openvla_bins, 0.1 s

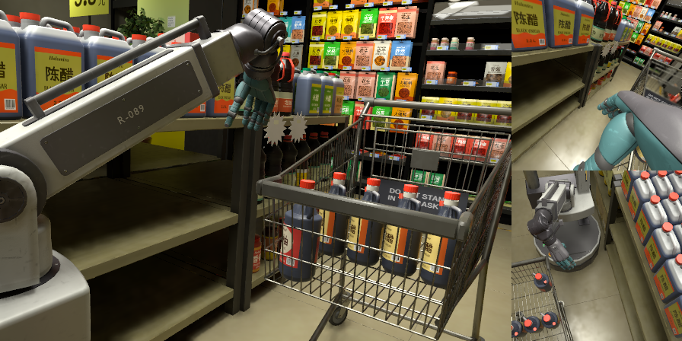R -39 -114 927, -40 88 24, 34 -10 94, 93, tips 15 -10 122, 21 103 119, 4 105 123, -13 105 119, -28 101 98. Camera 966, 7 -98 -19

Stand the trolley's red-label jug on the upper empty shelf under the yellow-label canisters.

144 134 122 130 123 134 255 128 128 128 128 128 128 128 128 128 128 128 128 128 128 128
